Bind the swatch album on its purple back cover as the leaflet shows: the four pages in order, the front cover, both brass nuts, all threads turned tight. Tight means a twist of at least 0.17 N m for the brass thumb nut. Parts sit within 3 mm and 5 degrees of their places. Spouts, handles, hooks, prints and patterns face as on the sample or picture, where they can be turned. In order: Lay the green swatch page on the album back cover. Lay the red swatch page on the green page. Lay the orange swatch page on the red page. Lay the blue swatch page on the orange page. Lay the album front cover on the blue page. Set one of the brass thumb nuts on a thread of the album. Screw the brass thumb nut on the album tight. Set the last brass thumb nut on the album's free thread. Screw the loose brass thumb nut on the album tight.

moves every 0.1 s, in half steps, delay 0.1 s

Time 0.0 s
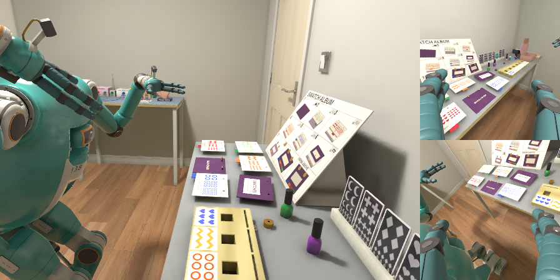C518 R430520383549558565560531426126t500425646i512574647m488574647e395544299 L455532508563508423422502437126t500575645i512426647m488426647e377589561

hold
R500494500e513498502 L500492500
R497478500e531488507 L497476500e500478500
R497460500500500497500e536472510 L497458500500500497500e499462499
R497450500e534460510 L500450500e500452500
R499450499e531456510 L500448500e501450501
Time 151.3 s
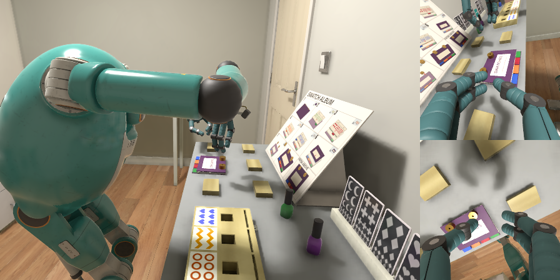C518 R511569446500600500451500413036t500473645i512526647m488526646e502519373 L495572501538544419410536478008t500513645i512488646m488488647e408545586

done
